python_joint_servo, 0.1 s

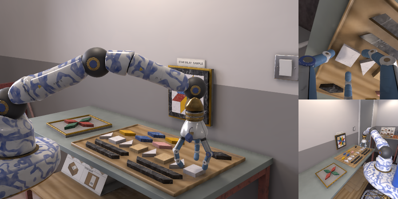R joints 48 60 1 52 -1 68 -136, 475 -463 46, 0 1 -100, 2 100 1, 74, tips 0 -45 147, 39 22 146, -39 22 146. Torso joints 539. Base. Camera -325 -1110 491, 67 71 -22, 73 -69 -2
arm.servo_j([0.843, 1.049, 0.010, 0.908, -0.009, 1.192, -2.382])
arm.gripper.move(0.074)
arm.move_thumb(0.000, -0.045, 0.147)
arm.move_index(0.039, 0.022, 0.146)
arm.move_middle(-0.039, 0.022, 0.146)
torso.move(0.539)
base.move(0.000, 0.000, 0.000)

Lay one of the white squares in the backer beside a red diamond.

arm.servo_j([0.842, 1.052, 0.008, 0.902, -0.011, 1.187, -2.378])
arm.move_index(0.039, 0.023, 0.146)
